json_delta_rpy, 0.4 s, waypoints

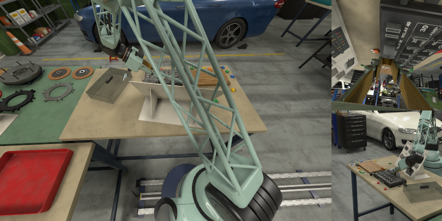R 710 211 86, 0 -79 -61, 100 0 0, 28. Camera 52 207 583, 58 -3 -82, -4 -100 0

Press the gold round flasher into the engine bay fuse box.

{"arm": {"position": {"x": 0.0, "y": 0.8, "z": -12.3}, "rotation": {"roll": 0.6, "pitch": 0.0, "yaw": 0.0}, "grip": 0.11}}
